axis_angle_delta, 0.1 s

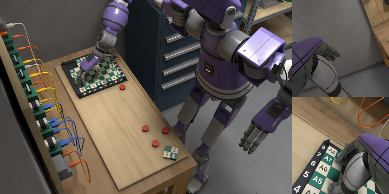R 389 -427 48, 3 1 -100, 98 -20 3, 49, tips 15 15 124, 24 79 125, 6 79 125, -10 40 66. L 301 385 433, 0 0 -100, -100 0 0, 96, tips 15 12 123, 21 -106 124, 4 -106 125, -13 -107 122. Base. Camera 914 570 1260, -42 -47 -77, -76 65 2

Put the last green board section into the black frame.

right position: -0.1 3.0 1.1; rotation: 0.00 0.00 1.00 6.5; gripper: 6.2; thumb: 0.0 -0.7 0.0; index: 0.0 0.6 0.0; middle: 0.0 0.6 0.0; ring: 0.0 0.0 0.0
left position: 0.0 0.0 0.0
